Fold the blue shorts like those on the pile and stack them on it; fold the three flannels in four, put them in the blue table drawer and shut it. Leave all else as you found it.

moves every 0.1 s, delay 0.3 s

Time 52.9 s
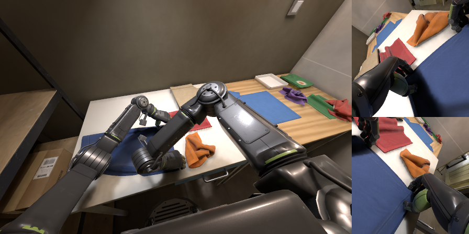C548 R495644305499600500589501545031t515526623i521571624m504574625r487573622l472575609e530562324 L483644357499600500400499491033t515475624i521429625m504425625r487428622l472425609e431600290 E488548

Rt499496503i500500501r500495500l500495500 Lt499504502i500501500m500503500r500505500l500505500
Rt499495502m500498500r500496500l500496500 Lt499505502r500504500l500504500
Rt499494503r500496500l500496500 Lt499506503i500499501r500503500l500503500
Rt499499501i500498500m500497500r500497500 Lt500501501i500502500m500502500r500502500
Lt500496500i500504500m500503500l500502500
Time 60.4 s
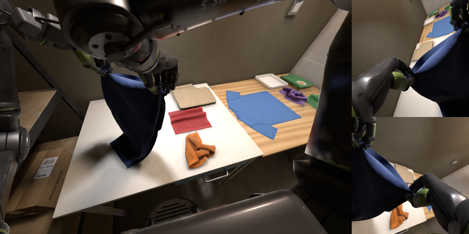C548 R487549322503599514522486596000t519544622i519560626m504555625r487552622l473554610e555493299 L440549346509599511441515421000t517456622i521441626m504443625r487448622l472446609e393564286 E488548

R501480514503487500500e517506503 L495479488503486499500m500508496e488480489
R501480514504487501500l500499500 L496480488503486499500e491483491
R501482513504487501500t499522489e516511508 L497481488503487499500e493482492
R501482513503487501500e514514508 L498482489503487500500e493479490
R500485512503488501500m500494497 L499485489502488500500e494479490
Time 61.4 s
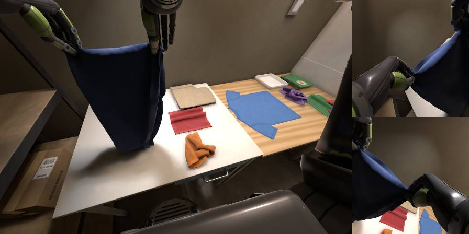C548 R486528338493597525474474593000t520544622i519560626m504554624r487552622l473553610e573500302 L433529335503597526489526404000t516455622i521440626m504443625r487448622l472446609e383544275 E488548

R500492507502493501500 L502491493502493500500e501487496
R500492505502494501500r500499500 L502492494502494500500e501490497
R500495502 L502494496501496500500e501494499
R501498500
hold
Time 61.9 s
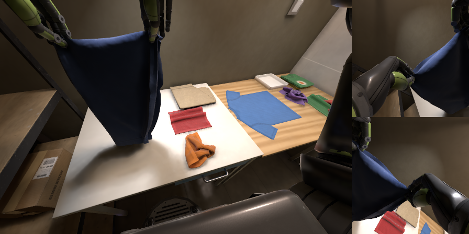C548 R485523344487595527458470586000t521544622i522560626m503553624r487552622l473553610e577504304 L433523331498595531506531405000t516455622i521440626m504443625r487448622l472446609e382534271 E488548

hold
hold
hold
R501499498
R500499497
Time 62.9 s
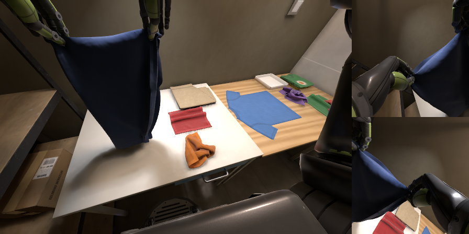C548 R485522344486595528457469585000t521544622i522560626m503553624r487551622l473553610e576504304 L433522330497595531508531405000t516455622i521441626m504443625r487448622l472446609e383533271 E488548

hold
hold
hold
hold
hold
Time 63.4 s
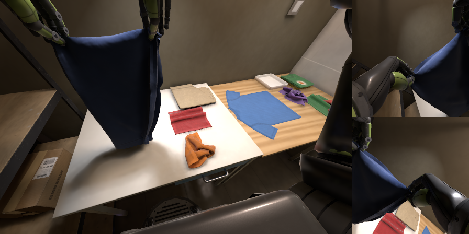C548 R485522344486595528457469585000t521544622i522560626m503553624r487551622l473553610e576504304 L433522330497595531508531405000t516455622i521441626m504443625r487448622l472446609e383533271 E488548

hold
hold
hold
hold
hold
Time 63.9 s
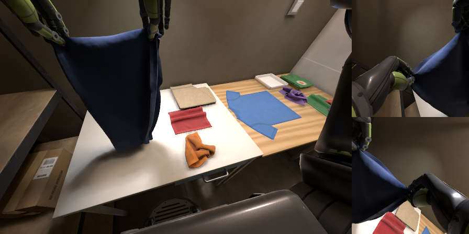C548 R485522344486595528457469585000t521544622i522560626m503553624r487551622l473553610e576504304 L433522330497595531508531405000t516455622i521441626m504443625r487448622l472446609e383533271 E488548

hold
hold
hold
hold
hold
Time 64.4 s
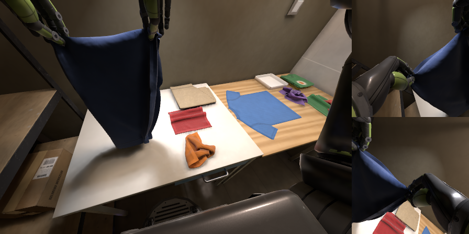C548 R485522344486595528457469585000t521544622i522560626m503553624r487551622l473553610e576504304 L433522330497595531508531405000t516455622i521441626m504443625r487448622l472446609e383533271 E488548

hold
hold
hold
hold
hold
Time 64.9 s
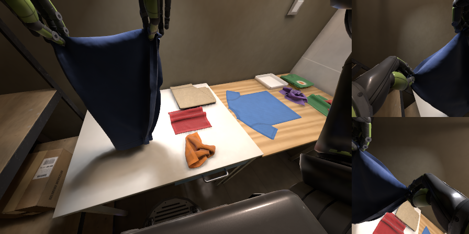C548 R485522344486595528457469585000t521544622i522560626m503553624r487551622l473553610e576504304 L433522330497595531508531405000t516455622i521441626m504443625r487448622l472446609e383533271 E488548

hold
hold
hold
hold
hold
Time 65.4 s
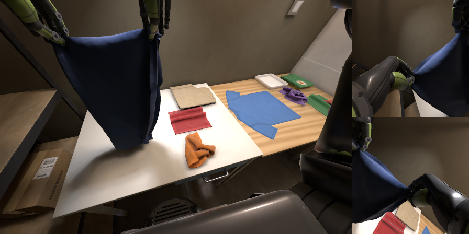C548 R485522344486595528457469585000t521544622i522560626m503553624r487551622l473553610e576504304 L433522330497595531508531405000t516455622i521441626m504443625r487448622l472446609e383533271 E488548

hold
hold
hold
hold
hold
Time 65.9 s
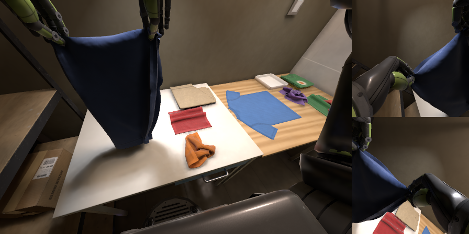C548 R485522344486595528457469585000t521544622i522560626m503553624r487551622l473553610e576504304 L433522330497595531508531405000t516455622i521441626m504443625r487448622l472446609e383533271 E488548

hold
hold
hold
hold
hold
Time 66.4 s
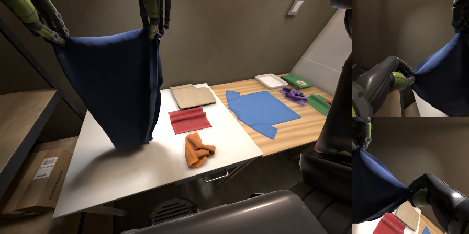C548 R485522344486595528457469585000t521544622i522560626m503553624r487551622l473553610e576504304 L433522330497595531508531405000t516455622i521441626m504443625r487448622l472446609e383533271 E488548

hold
hold
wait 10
R501504500 L500504500
R501509502 L500509502e495502494
R500513504 L499512504e494501491
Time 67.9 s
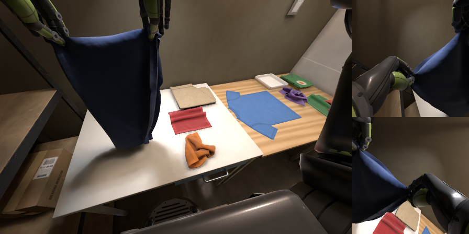C548 R485522344486595528457469585000t521544622i522560626m503553624r487551622l473553610e576504304 L433522330497595531508531405000t516455622i521441626m504443625r487448622l472446609e383533271 E488548

R499514505 L499513505e495504494
R499516507 L499516506
R499517509500499501500 L498517509
R498518512 L497518512
R497518515500500500500 L496518515
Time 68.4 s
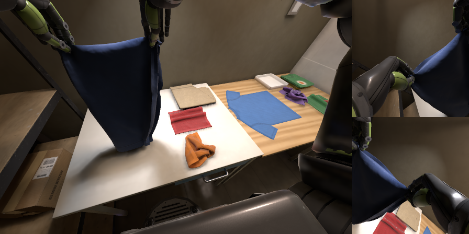C548 R484528346486595528457469585000t521544622i522560626m503553624r487551622l473553610e577506306 L433528332497595531508531405000t516455622i521441626m504443625r487448622l472446609e380534268 E488548

R496519518 L495519518
R495520520 L494519520
R495520521 L494520521
R495521522 L495521522
R494523522 L495522523
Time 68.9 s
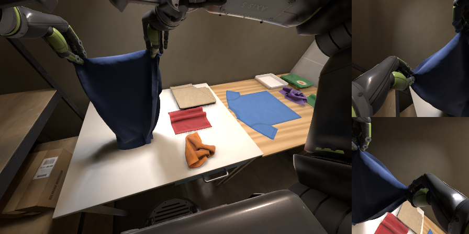C548 R482539354486595527457469585000t521544622i522560626m503553624r487551622l473553610e576512311 L430539340497595531508531405000t516455622i521440626m504443625r487448622l472446609e379541268 E488548

R494524523 L495523523
R495525523 L494524523
R495525523 L494525523
R494525523 L494525523
R494525523 L494525523
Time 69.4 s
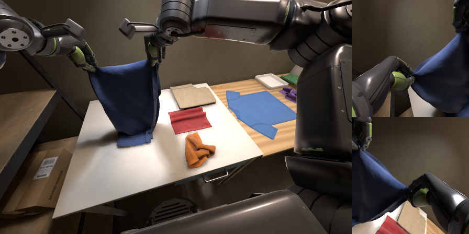C548 R479552367486595527457469585000t521544622i522560626m503553624r487551622l473553610e572519316 L427551353497595531508531405000t516455622i521440626m504443625r487448622l472446609e379549271 E488548

R494525522e487513508 L494525523
R495524522 L495524522
R495524521 L495524521
R495524521 L495523520
R495522520 L495522520
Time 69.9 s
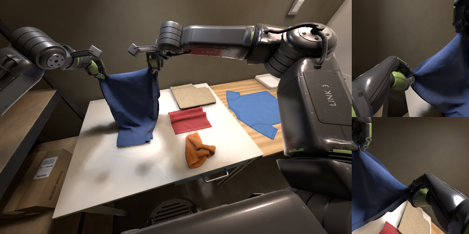C548 R475568382486595527457469585000t521544622i522560626m503553624r487551622l473553610e564529322 L423568368497595530508531405000t516455622i521440626m504443625r487448622l472446609e382558274 E488548

R496521519 L496521519
R496520517 L496519517
R496518516 L496519516
R497517515 L496517515
R497516513 L497516514
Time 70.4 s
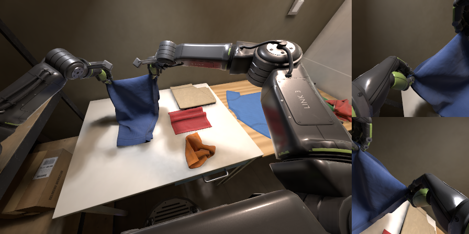C548 R472580393486595527457470585000t521544622i522560626m504553624r487551622l473553610e559536325 L420580379497595531508531405000t516455622i521440626m504443625r487448622l472446609e385563277 E488548

R497514511 L498513512
R498512510 L498512510
R499509509 L498510508
R499507506 L499507506
R500503502 L500503503
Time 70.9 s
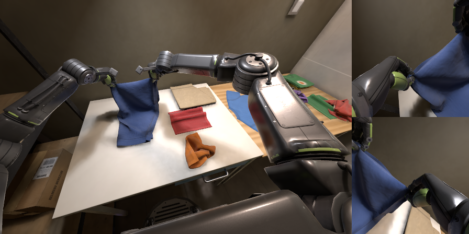C548 R469591402486595527457469585000t521544622i522560626m504553624r487551622l473553610e551544326 L418590388497595531508531405000t516455622i521440626m504443625r487448622l472446609e390567281 E488548

R501501500
hold
hold
hold
hold
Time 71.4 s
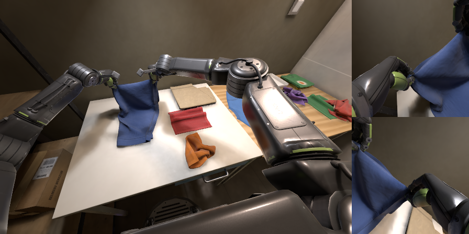C548 R469594405486595527457469585000t521544622i522560626m504553624r487551622l473553610e549546326 L417594391497595531508531405000t516455622i521440626m504443625r487448622l472446609e391568282 E488548

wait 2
R501501502 L501501502
R501505506501500501500 L501504507501500500500
R500508510502500501500 L500508511502500500500
R500510514502500501500 L500511514502500501500
R500512516502500501500 L500513516502500501500
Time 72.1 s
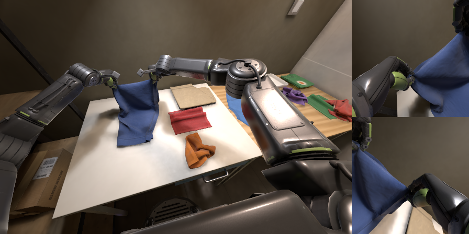C548 R469595406486595528457469585000t521544622i522560626m504553624r487551622l473553610e548546327 L417595392497595531508531405000t516455622i521440626m504443625r487448622l472446609e392568283 E488548

R500513516503500501500 L500513516503500500500
R500512515503500501500 L500512515503500500500
R500510513502500501500 L500510514
R500508511502500501500 L501508511502500500500
R501507508 L501505508
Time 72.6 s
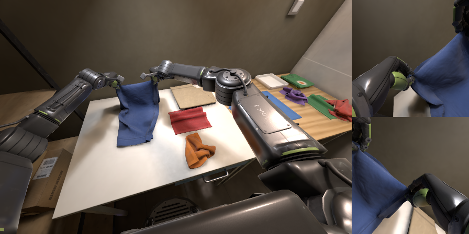C548 R468602415484594531458465584000t521544622i522560626m504553624r487551622l473553610e542553326 L416602401497594535508535407000t516455622i521440626m504443625r487448622l472446609e398571287 E488548

R501502503501500501500 L500502503t502479490
L501499500501500501500
hold
Li499519493
Lm501508496r500501500l500501500
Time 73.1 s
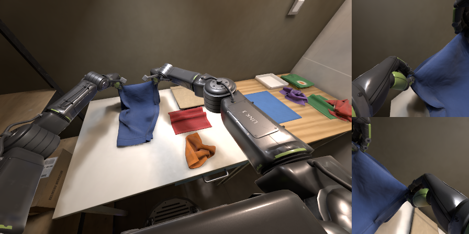C549 R468606420483593533458463583000t521544622i522560626m504553624r487551622l473553610e534559325 L416605406497593537508537407000t516455622i521440626m503443625r487448622l472446609e403572290 E488548

Lt502479489
R502498496 Lm501509496
R503498496
hold
hold
hold
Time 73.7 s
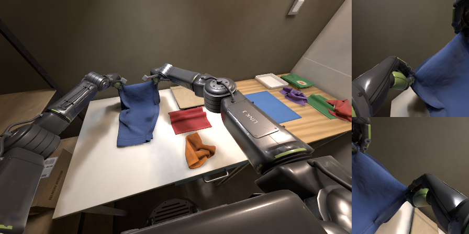C548 R468606420483593533458463583000t521544622i522560626m504553624r487551622l473553610e535559325 L416606406496593537508538408000t516455622i524441626m504443625r487449622l472447609e403573290 E488548

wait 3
Le507509502
Le511516502
Le512517502
Le513515503
Le514514503
